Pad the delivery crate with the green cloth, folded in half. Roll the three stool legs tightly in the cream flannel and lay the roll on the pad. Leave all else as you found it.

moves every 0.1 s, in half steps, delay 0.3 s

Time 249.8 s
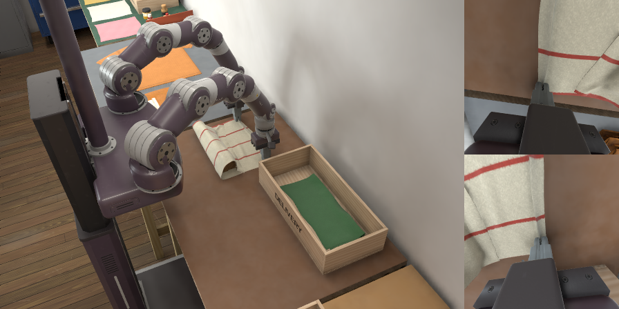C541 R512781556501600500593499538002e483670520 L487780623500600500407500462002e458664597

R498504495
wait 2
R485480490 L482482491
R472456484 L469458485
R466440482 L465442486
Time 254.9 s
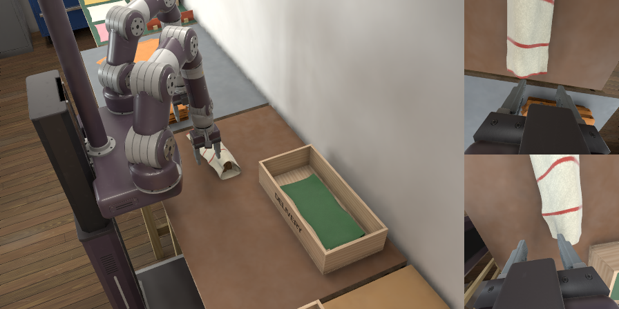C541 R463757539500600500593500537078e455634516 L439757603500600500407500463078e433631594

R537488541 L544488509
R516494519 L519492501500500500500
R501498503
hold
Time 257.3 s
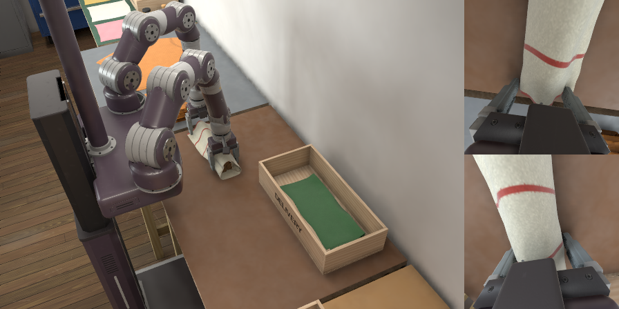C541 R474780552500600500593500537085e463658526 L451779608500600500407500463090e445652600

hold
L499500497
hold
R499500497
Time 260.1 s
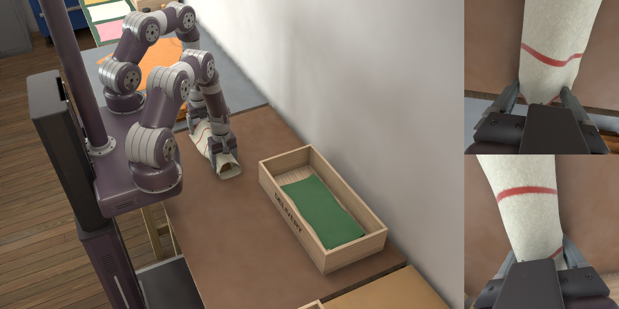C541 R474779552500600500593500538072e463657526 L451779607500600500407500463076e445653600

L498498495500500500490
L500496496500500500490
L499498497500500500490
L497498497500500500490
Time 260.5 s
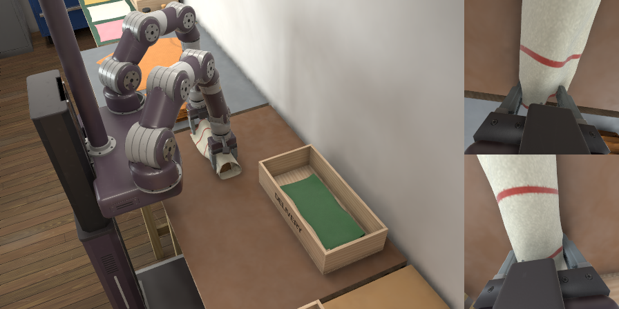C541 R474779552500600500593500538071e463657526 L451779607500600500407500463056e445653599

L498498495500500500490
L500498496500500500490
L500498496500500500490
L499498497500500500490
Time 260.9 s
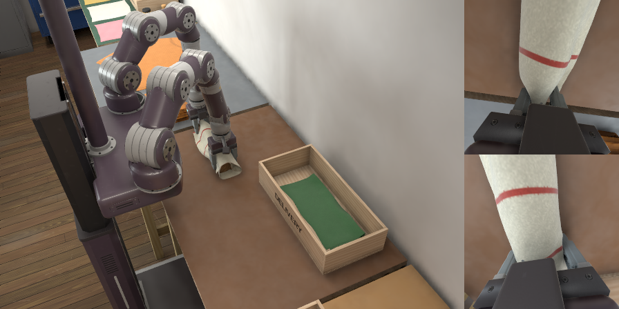C541 R474779552500600500593500538071e463657526 L450779606500600500407500463036e445652599

hold
hold
hold
hold
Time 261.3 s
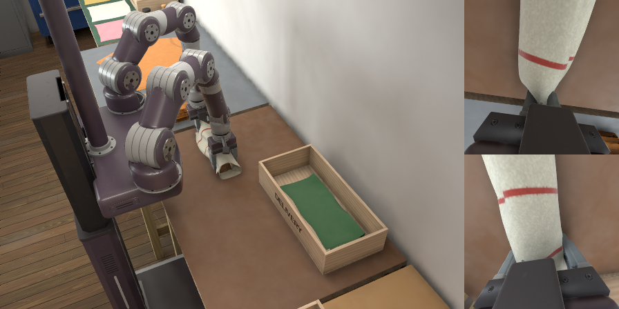C541 R474779552500600500593500538071e463657526 L450779606500600500407500463018e445652599

L503498499
hold
hold
hold
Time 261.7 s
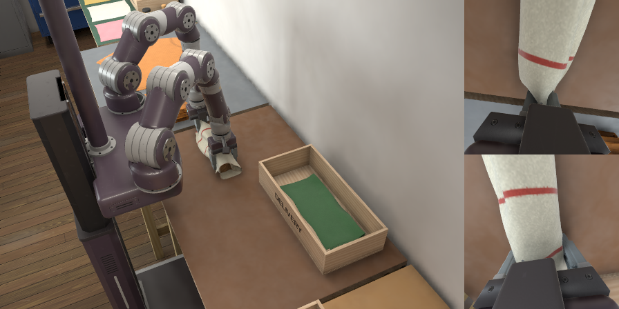C541 R474779551500600500593500538071e463657526 L450779606500600500407500463018e446652599

hold
L499500497500500500497
L499500497500500500496
hold
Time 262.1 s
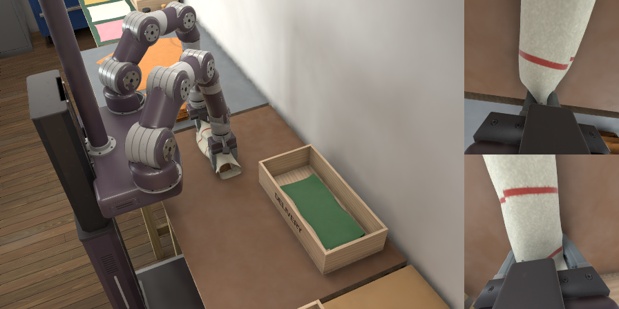C541 R474779551500600500593500538071e463658526 L451779606500600500407500463018e446652599

L498498499501500498497
Le491502490
L501498498500500500500
L501496498
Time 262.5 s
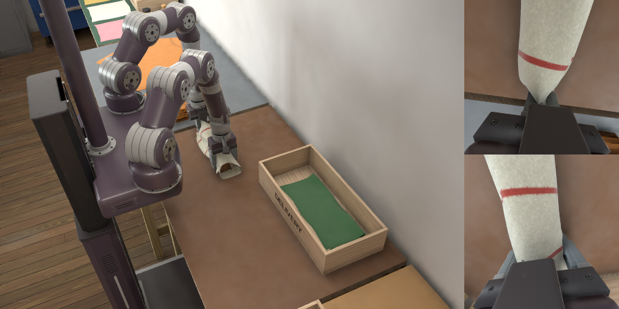C541 R474779551500600500593500537071e463657526 L451779606500600500407500463013e446652599

R499500497 L503488499
R499498497 L503480499
R499494497 L503476499
R499490497 L503474499
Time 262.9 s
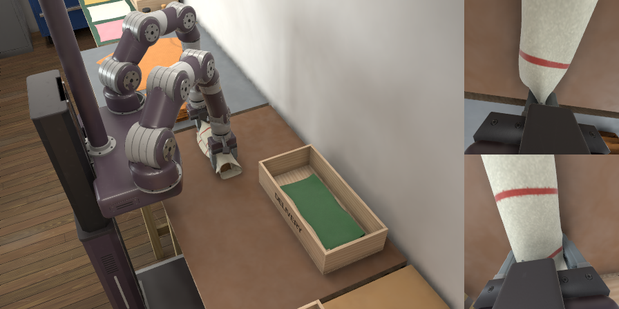C541 R474779552500600500593500538071e463657526 L451779606500600500407500463013e446652599

R499480497500500500508 L501472498
R499472497 L501468498
R499470497500500500508 L499468497
R499474497500500500508 L499472497
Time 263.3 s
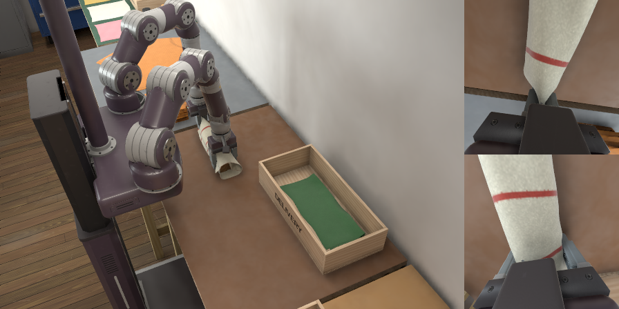C541 R474778551500600500593500538071e463655525 L452774606500600500407500463013e445647597

R499484497500500500508 L499482497
hold
R499498497500500500508
hold
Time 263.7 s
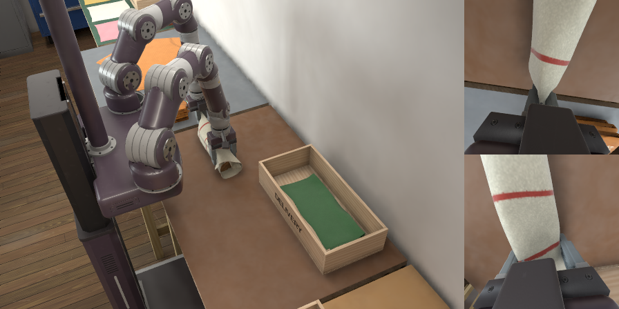C541 R474773551500600500593500538067e463651524 L452768606500600500407500463013e444642596

hold
hold
hold
hold
hold
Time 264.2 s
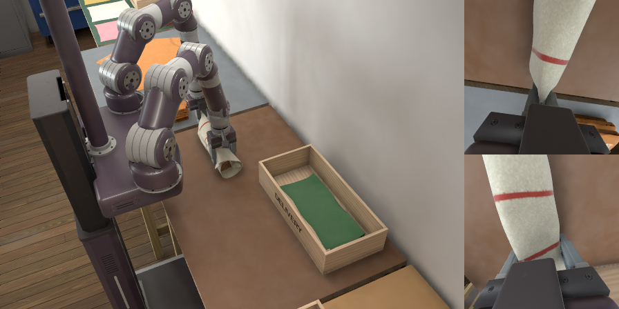C541 R474772551500600500593500538067e462651524 L452768606500600500407500463013e444642596

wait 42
R502484496 L500484496
R503468493 L501470492
R505452487 L505454487
R508442481 L508444481
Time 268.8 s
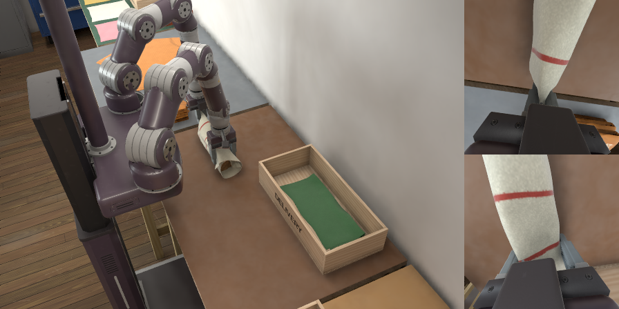C541 R474772551500600500593500538067e462650524 L452768606500600500407500463013e443641596

R512440475500502500508 L511442474
R516444466500502500500 L516446466500500500500
R524456451 L526454452
R534466438 L533464440
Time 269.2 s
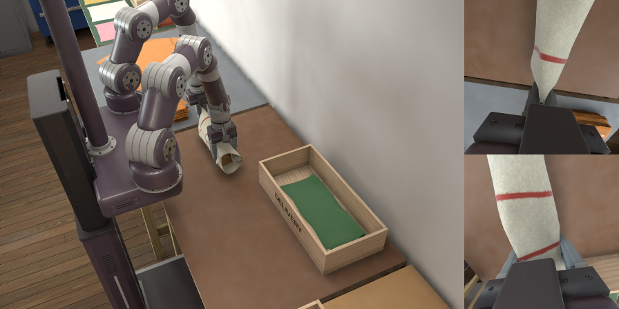C541 R475762549500600500592500538066e463640519 L453758604500600500407500463013e442631590

R540474428501500498500 L538474429499500497500
R542478422 L541480421
R541480420499502497500 L542480418501500498500
R543480420499502497500 L544480419
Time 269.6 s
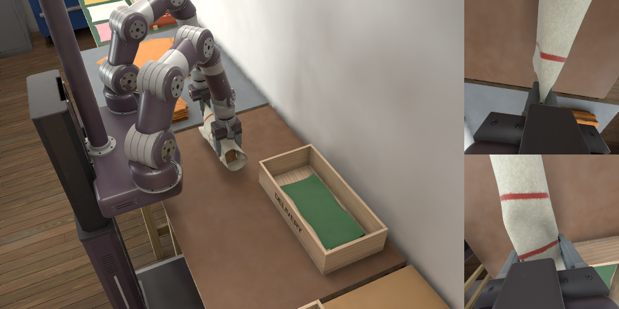C541 R482753538500600501593500538066e467632510 L459749593500600501407501463013e444624578

R543480420 L543480420499500497500
R545482421499502497508 L545482421
R550484425 L548484424499500497497
R555486429499500497500 L553488427
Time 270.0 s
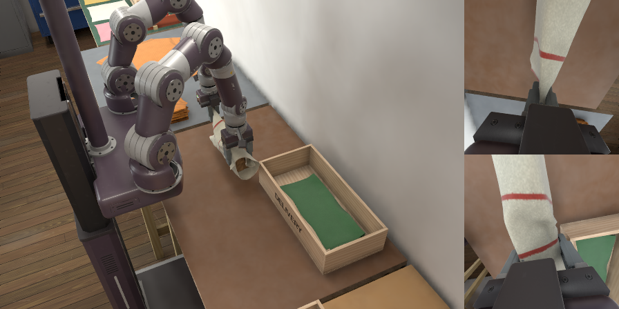C541 R491749521501600502593498538065e473626499 L469745576501600502407502463012e448621565

R559488433499498497500 L560492432499500497500
R558490442499498497500 L558494442499500497497
R535494467 L533496466
L509498489
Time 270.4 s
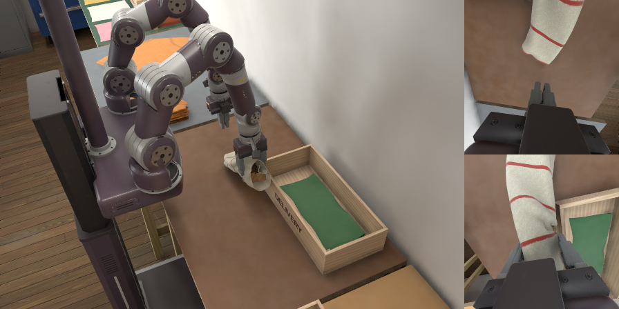C541 R502746506502600502593497537065e480624488 L480742561503600502407503463007e452621553

hold
hold
hold
R504498502501500498500
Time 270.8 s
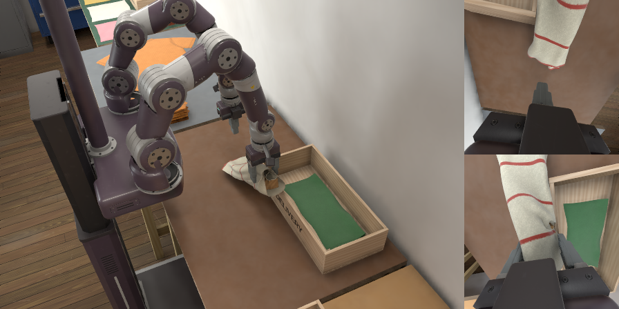C541 R508746500502600502593497538065e482624485 L486741555503600502407504463000e454621551

hold
hold
R498496499500500500500
R496498498 L498498499500500500518
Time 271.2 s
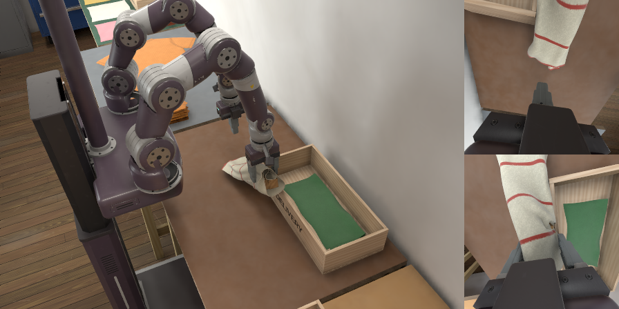C541 R508746500503600501593497537065e482624485 L486741555504600502407504463000e454621551

R487506488500506500500 L499500497499500502500
R476516475499514502500 L500502496498500504535
R472522469498516504500 L499502493498500504500
R474526468497514503500 L499504491497500503517
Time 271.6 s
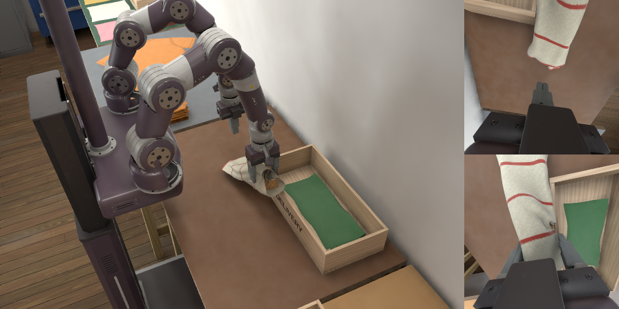C541 R508747499503600502593497536065e482625485 L487742555503600502407503462018e454622551

R482532471497510503500 L500506489
R489538474499508502500 L500508489499502502515
R496542477500506500500 L501508487
R498544478500504500508 L502510486500500500513
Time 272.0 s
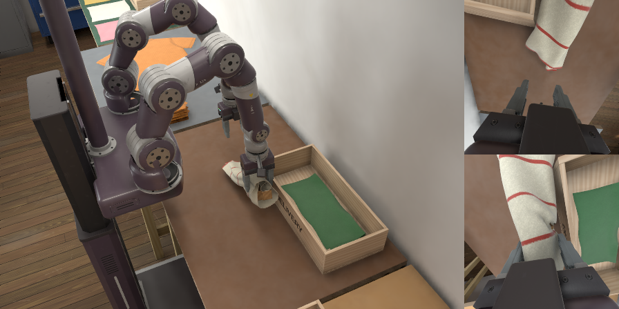C541 R503753492500600500597500526065e485628484 L487743553501600500407501462052e455623550

R500544478 L501510487
R499546482498502499500 L501512487500500500509
R502546486 L501514487
R502546490500502500508 L503514488500500500505
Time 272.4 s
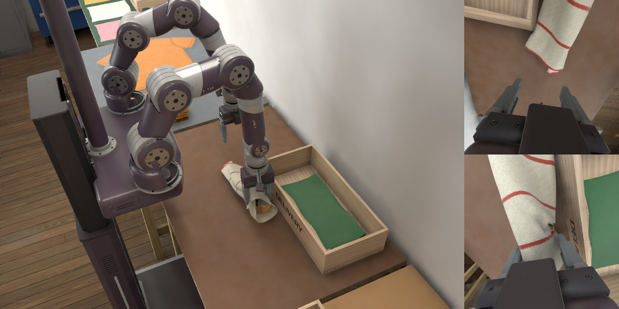C541 R502763487500600500597500523065e490637482 L488745550500600500407500463080e457625549

R501542492 L502512490
R502538494501500498508e502540494 L502510490e507506499
R504542495e492544493 L501510492e507504499
R506552496 L503510493
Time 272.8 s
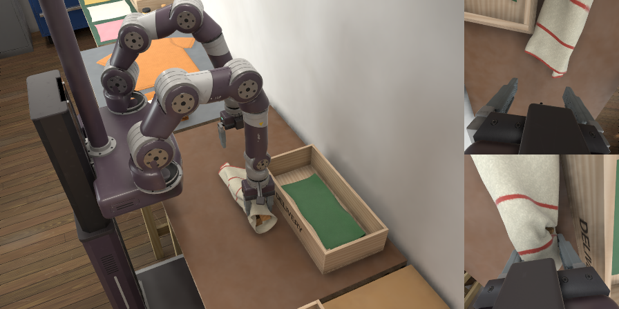C541 R503772485498600499598502522062e495645482 L488748548500600500407500463094e459628547

R504500500501500498500e500498500 L506496500e499504497
R517492505502500496508 L507492503e492494503
R509498504501500498497 Le495494502
R499500502502500496497
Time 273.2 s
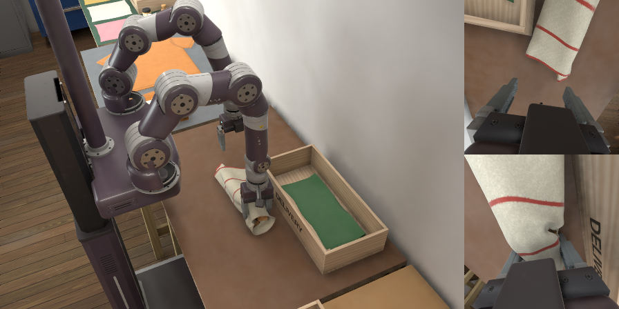C541 R501773484496600498597504522060e496646482 L488750547500600500407500463094e460629546

R500504500502500496497
hold
R502500501501500498497
R499504502501500498497
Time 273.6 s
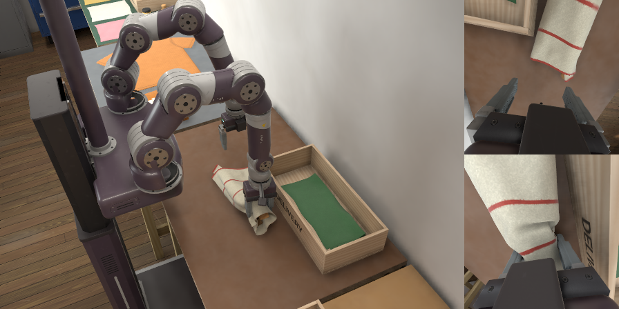C541 R502772484496600498597504522061e496646482 L489749547500600500407500463094e460628546

hold
R497504501499500497497
hold
hold
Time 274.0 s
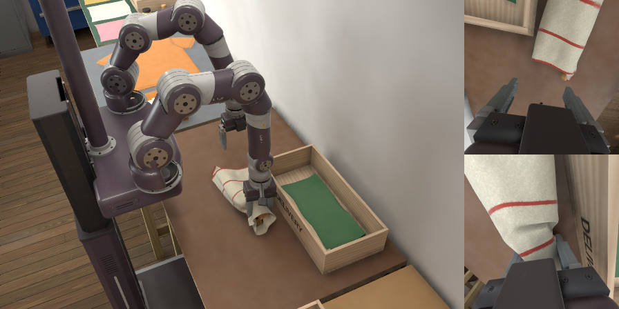C541 R503772484496600498597504522054e496645482 L489749547500600500407500463094e460628546

R498504499501500498500
hold
hold
hold
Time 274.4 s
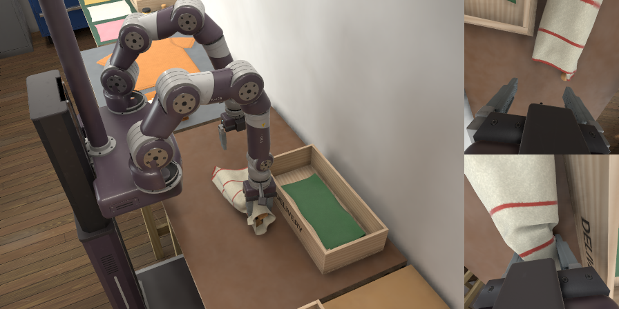C541 R503772484496600498598504522053e495645482 L489749547500600500407500463094e460628546

hold
hold
hold
hold
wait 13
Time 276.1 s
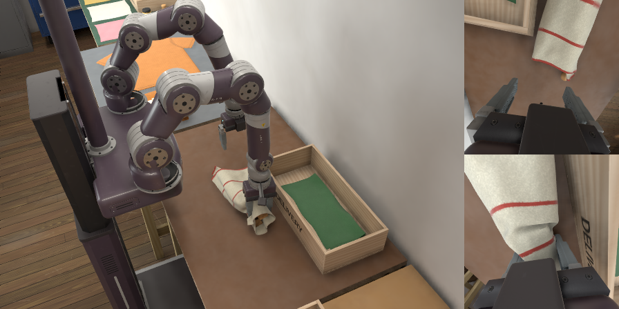C541 R503772484496600498598504522053e495645482 L489749547500600500407500463094e460628546

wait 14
R497506501
hold
hold
hold
hold
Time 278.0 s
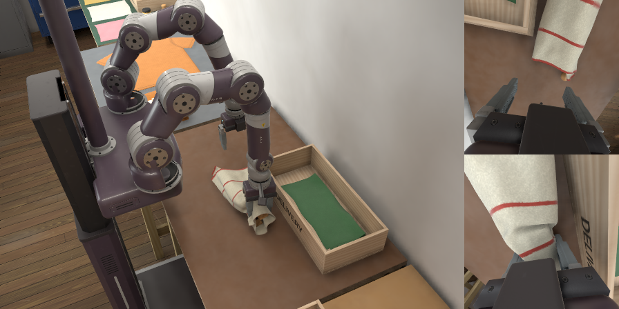C541 R503772484496600498598504522053e495645482 L489749547500600500407500463094e460628546

hold
hold
hold
hold
R498506499501500498539
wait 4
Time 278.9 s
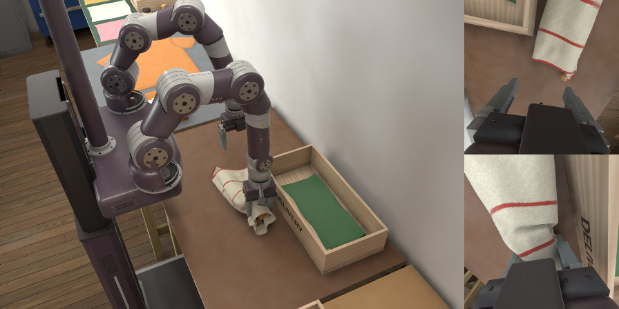C541 R502773484496600498598504522086e495646482 L489749547500600500407500463094e460628546

hold
R497492501 L494500498500500500497
R497474501 L481504488500500500496
R497458501 L466508478
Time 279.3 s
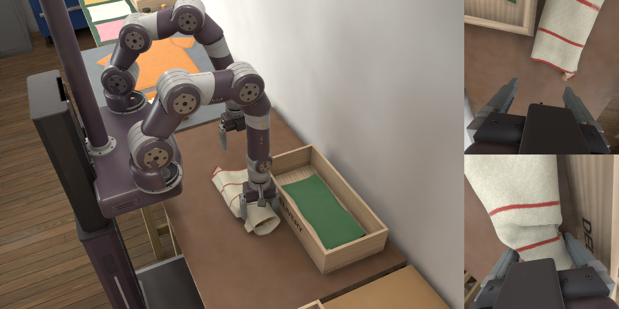C541 R503773484497600499598503522092e495646482 L489749547500600500407500463094e460628546

R496450498 L457510472501500498497
R493452495500498500497 L457510472
R487460490500496500496 L459512473498500499497
R482470482500492500497 L459516473
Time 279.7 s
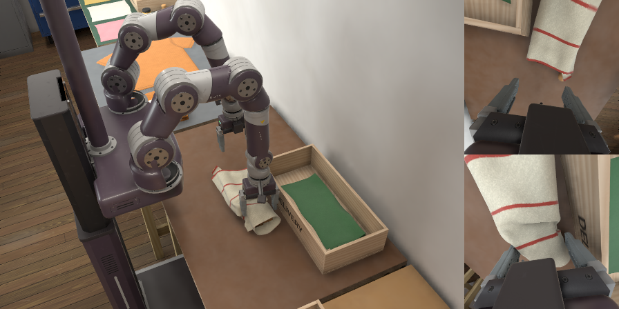C541 R503767485497600499598503522092e492639481 L484750544500600500407500463087e458628543

R475482472501488498500 L456518471500500500497
R467490465502484496497 L456518469
R462492461502484494500 L457518467500500500497
R464494466502486494497 L460516471
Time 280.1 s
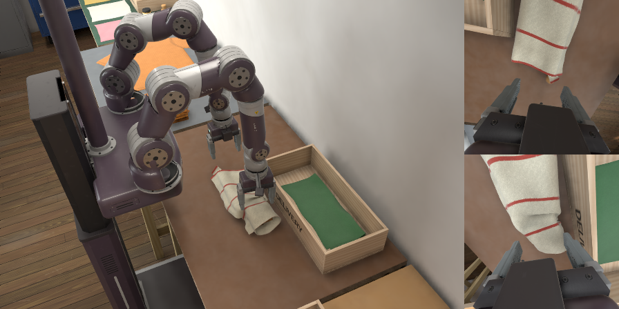C541 R500759482498600499596502526086e489632477 L475754538501600500407501463081e457629538

R478496480 L474508483500500500497
R491498494498496499497
L497502503500500500497
R501498503499500502497
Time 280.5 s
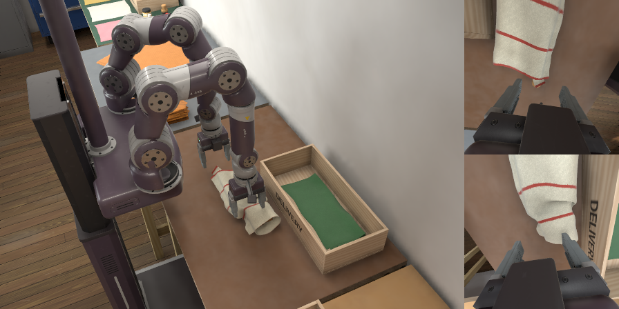C541 R493758474502600501593498537080e483631471 L467757531500600500407500463075e456631533

L497498501500500500497
R498498499500500500497 L498498499
L498498499500500500497
R497498501500500500497
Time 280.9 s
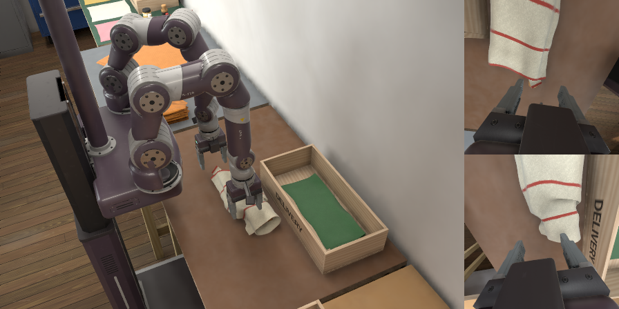C541 R493758474501600500593499537074e483631471 L467758531500600500407500463069e456631533

R497498501 L497500501500500500497
R497500501500500500497
L499498502500500500497
R498498499501500498497
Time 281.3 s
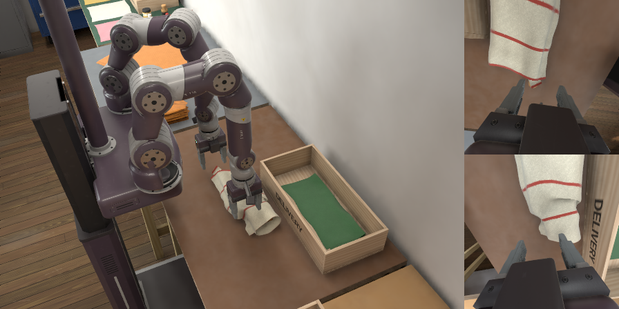C541 R493757474501600501593499537068e483631471 L467757531500600500407500463063e456631533

L498498499500500500497
hold
L497500501500500500497
L497500501
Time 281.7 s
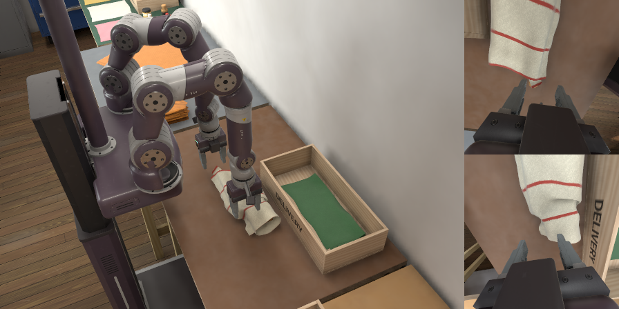C541 R493758474502600501593498537062e483631471 L467757531500600500407500463057e456631533

L497498501498500499497
R497498501500500500497
R497498501500500500497 L496500500500500500497
L498500499
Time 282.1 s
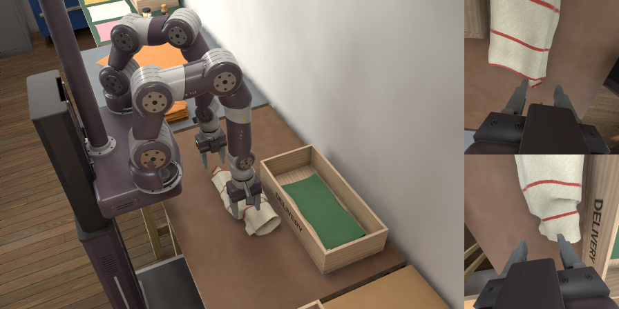C541 R493758474502600501593498537062e483631471 L467758531500600500407500463051e456631533

L498498499500500500497
hold
R496504498500500500490 L494504498500500500493
R489518495499500502500 L487516488499500502500
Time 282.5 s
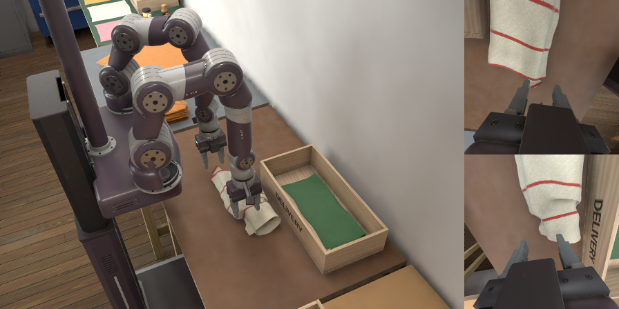C541 R493758474502600501593498537059e483631471 L467758531500600500407500463045e456631533

R483530493498500504489 L480526481
R481534492497500503500 L479528478497500503500
R483534493497500503497 L482530482497500503497
R486536497 L484536487497500503500
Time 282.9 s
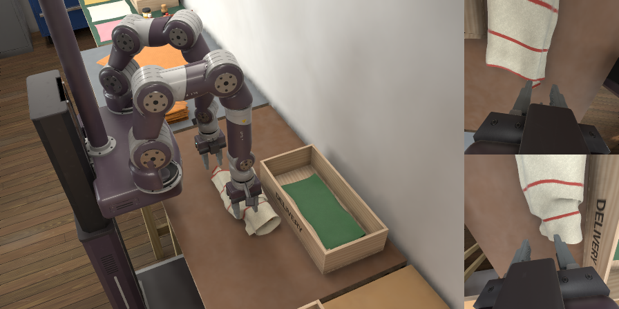C541 R491760473500600501593499537038e484634471 L465760529499600500407499463038e457634530

R492540499 L490542494
R496544500 L494544498
R498542499 L497542501500500500500
R500534500 L497534501
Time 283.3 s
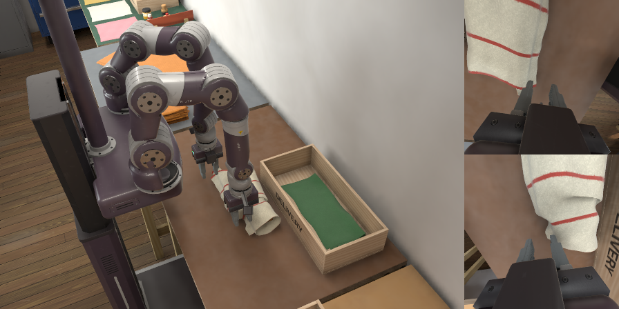C541 R489769472498600499593502537035e480643470 L462768525497600499407497463035e463642526

R499526502 L497526501
R499518502 L497518501e407526531
R497514501 L498514499
R497514501 L498516499e405524533
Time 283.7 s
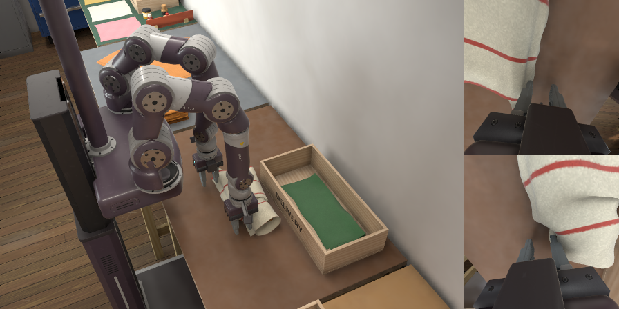C541 R489778472498600499593502537035e480652470 L462776525497600499407496463035e465650525

R498516499 L499512502
Le401514536
Le400510535
Le400510533
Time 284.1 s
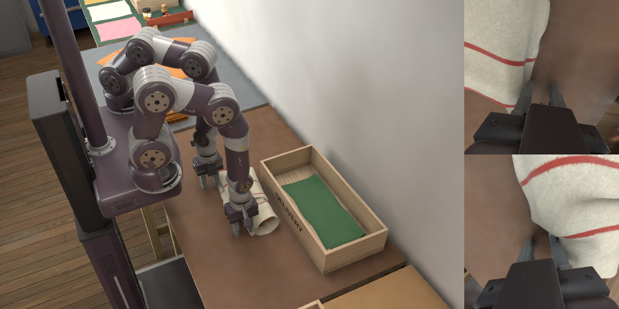C541 R489780472500600500593501537035e480653470 L462779525497600499407497463035e466653525

Le400508533
hold
hold
hold
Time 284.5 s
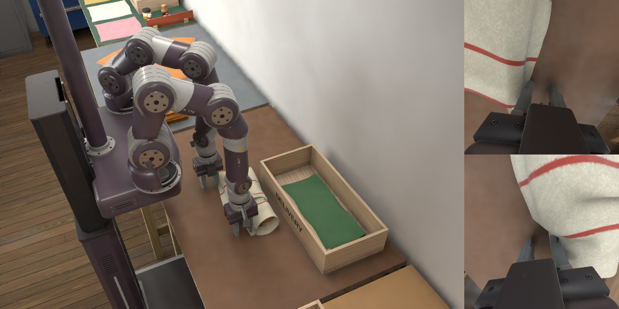C541 R489780472501600500593499537035e480653470 L462780525497600499407497463035e466653525

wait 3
R489514495 L491502496
R481514494 L483502493
R475514492 L477502493
R470514490497500507500 L475502492
R466514488e504512500 L473502491
R467512486 L473502491
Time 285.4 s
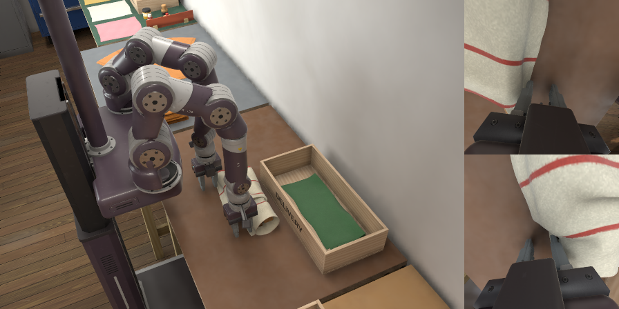C541 R488780472502600501593498537036e478653469 L460780525498600499407497463035e465653523

R469512487 L475502492
R470512488 L475502492
R470512490 L475502492
R470510490 L475500492
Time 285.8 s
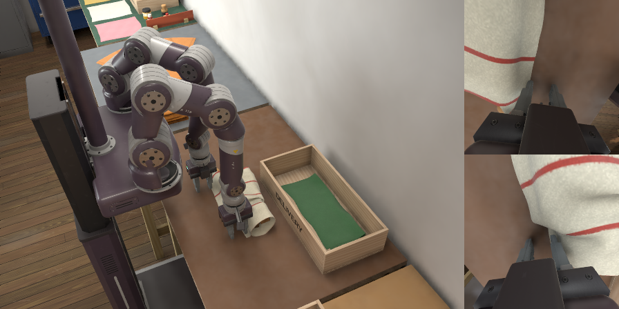C541 R484780470501600501593498537036e479653468 L455780523498600499407498463035e463653519

R473500493 L483492495
R482490497 L494482500
R501482503 L506476507
R512478507500500500500 L513478512500500500500
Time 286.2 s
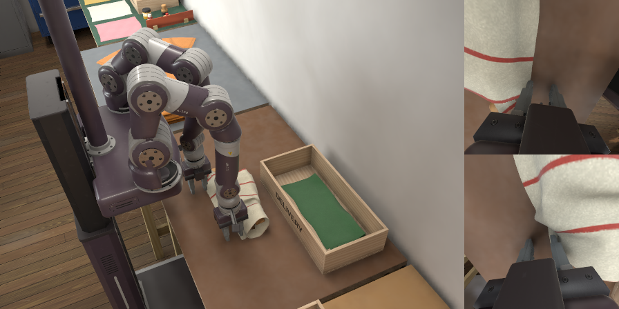C541 R480780468501600501593499537035e477653467 L450780521497600499407497463035e461653516

R520480510 L521484517501500498500
R526482511501500498500 L526486521502500496500
R528484511502500496500 L527486524502500496500
R528486511 L526486521502500496500
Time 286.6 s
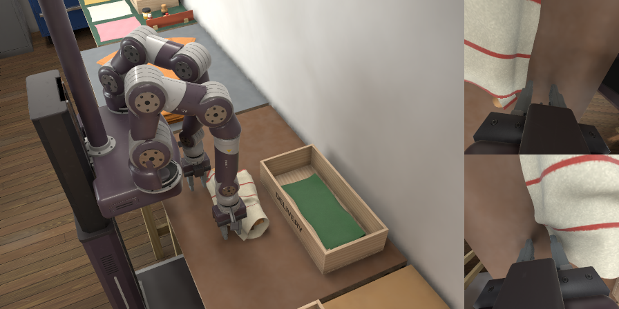C541 R481777469499600500593500537035e476649468 L452775522497600499407497463035e461648520

R516490509501500498500 L514492512
hold
hold
L498498499
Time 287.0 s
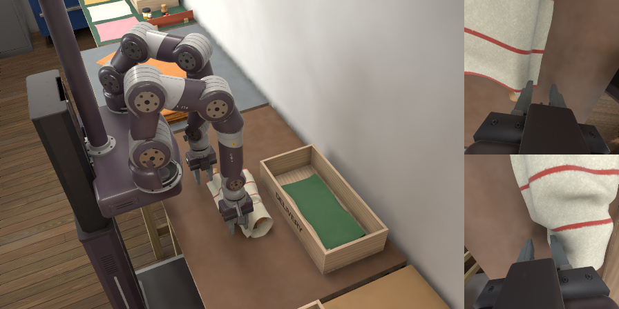C541 R487774471501600500593499537035e478646469 L458772527500600500407500463035e462645525

R498500499
L499500502
hold
hold
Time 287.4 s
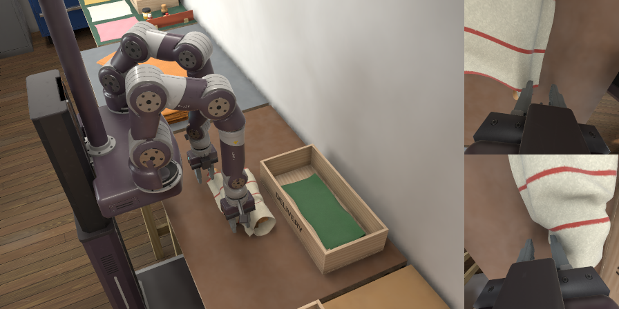C541 R487773471501600501593498537035e479646469 L459772527500600500407500463035e462645525

R500494500500522500500 L498494499500478500500
R502490501500544500500 L498490499500456500500
R502488501500552500500 L498488499500448500500
R502488501500552500500 L496490498500448500500
